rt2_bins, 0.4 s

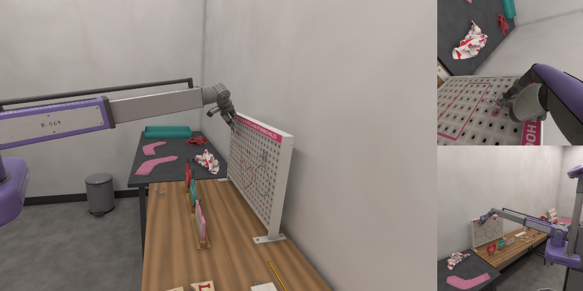R 965 9 351, 56 -19 -81, 36 93 3, 13, tips 23 42 120, 21 58 122, 4 83 123, -8 25 75, -17 29 66. Base. Camera 276 -807 567, 57 77 -29, 81 -58 6

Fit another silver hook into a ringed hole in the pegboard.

0 127 129 124 113 85 130 255 128 128 128 128 128 128 128 128 128 128 128 128 128 128 128 128 128 128
